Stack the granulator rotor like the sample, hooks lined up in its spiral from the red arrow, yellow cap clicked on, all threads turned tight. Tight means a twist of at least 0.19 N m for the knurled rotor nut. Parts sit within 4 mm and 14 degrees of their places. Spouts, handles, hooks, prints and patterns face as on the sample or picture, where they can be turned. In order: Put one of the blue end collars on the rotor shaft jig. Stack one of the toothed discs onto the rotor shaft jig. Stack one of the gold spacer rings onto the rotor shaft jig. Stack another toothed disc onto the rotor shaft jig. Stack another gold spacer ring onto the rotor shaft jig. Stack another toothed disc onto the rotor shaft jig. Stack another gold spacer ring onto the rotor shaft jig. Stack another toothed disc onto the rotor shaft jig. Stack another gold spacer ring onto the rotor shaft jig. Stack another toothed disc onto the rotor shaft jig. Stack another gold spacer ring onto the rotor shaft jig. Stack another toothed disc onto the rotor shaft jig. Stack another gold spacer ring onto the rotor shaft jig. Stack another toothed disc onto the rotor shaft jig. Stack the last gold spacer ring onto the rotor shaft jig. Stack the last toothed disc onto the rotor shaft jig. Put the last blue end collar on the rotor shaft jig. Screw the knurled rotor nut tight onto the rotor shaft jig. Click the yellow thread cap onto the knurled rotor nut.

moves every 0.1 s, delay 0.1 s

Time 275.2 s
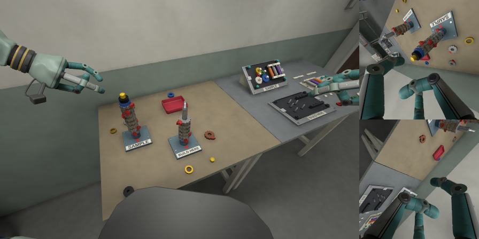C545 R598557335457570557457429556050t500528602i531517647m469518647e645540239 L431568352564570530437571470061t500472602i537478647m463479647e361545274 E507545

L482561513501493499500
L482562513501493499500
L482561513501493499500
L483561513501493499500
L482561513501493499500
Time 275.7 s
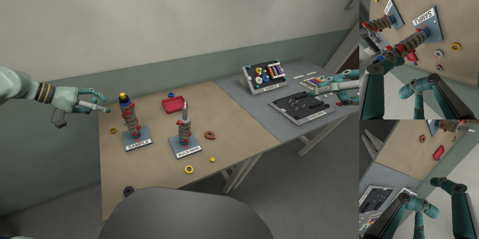C545 R598557335457570557457429556050t500528602i531517647m469518647e645540239 L423595359562569538441573464061t500472602i537478647m463479647e360551271 E507545

L484561512501494499500
L485558511501494499500e504511511
L487553509501494499500
L491540506501495500500
L495527503
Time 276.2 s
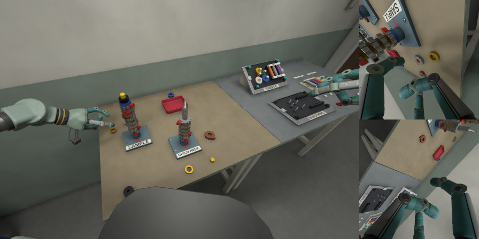C545 R598557335457571556457429556050t500528602i531517647m469518647e645540239 L416621364560567544446574460061t500472602i537478647m463479647e362556275 E507545

L498513501501498500500
hold
hold
hold
hold
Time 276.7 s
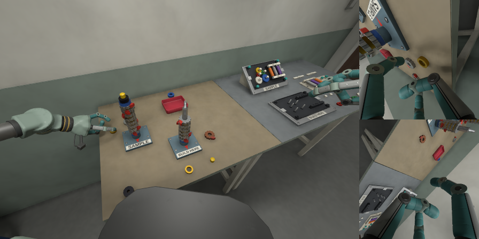C545 R598556335457570557457429556050t500528602i531517647m469518647e645540239 L415626365559567546447575459061t500472602i537478647m463479647e362558276 E507545

hold
hold
L500503498
L499507498
L499513498
L499516499
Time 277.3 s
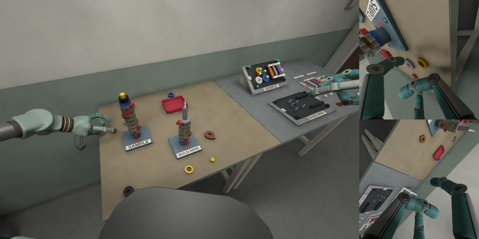C545 R598556335457570557457429556050t500528602i531517647m469518647e645540239 L415628365559567546447575459061t500472602i537478647m463479647e362559276 E507545

L500516498
L500511499
L500505499
hold
hold
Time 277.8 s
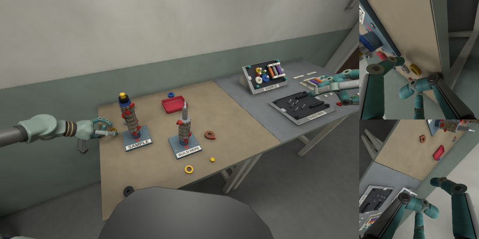C545 R598556335457570556457429556050t500528602i531517647m469518647e645540239 L415634365559567546447575459061t500472602i537478647m463479647e363561278 E507545

hold
hold
Li495503500m505503500
Li497502501m503502501
Li497502501m503502501
Li497502501m503502501
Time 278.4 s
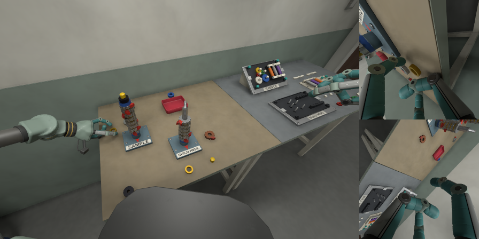C545 R598556335457570557457429556050t500528602i531517647m469518647e645540239 L415634365559567546447575459056t500472602i534480647m466480647e363561278 E507545

Li497502501m503502501
Li497502501m503502501
Li497502501m503502501
Li497502501m503502501
Li497502501m503501501
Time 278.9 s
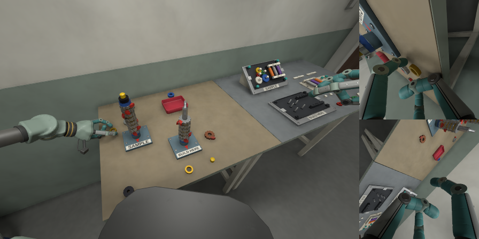C545 R598556335457570557457429556050t500528602i531517647m469518647e645540239 L415634365559567546447575459050t500472602i530483649m470483649e363561278 E507545

Li497502501m503501501
Li497502501m503502501
Li496502501m503502501
Li495502500m504502500
Li495503499m505503499
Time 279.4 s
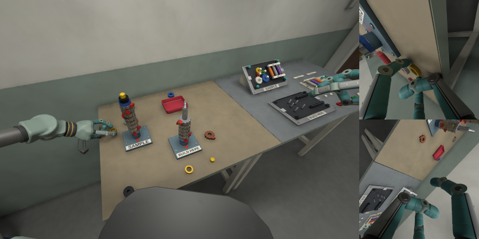C545 R598556335457570557457429556050t500528602i531517647m469518647e645540239 L415634365559567546447575459043t500472602i526485651m474485650e363561278 E507545

Li494504499m505503500
Li494504498m505503499
Li494504498m505503499
Li494505498m506504499
hold
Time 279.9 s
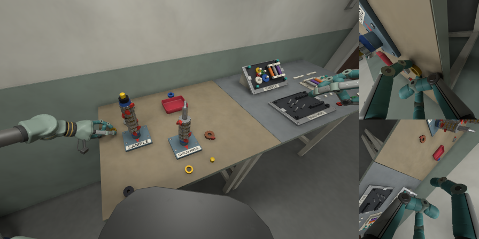C545 R598556335457570557457429556050t500528602i531517647m469518647e645540239 L415633365559567546447575459037t500472602i522487650m477487650e363561278 E507545

L500496499i495504499
L500492498
L501485497i495502498m505502498
L503478495i495499499
L507469487
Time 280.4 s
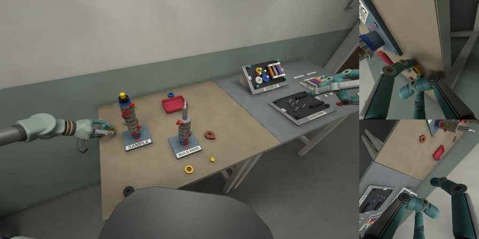C545 R598557335457571556457429556050t500528602i531517647m469518647e645540239 L415630364559567546447574459035t500472602i522490650m478490650e362559276 E507545

L512460479
L517453472i495500499
L521450468
L524449467
L526449467
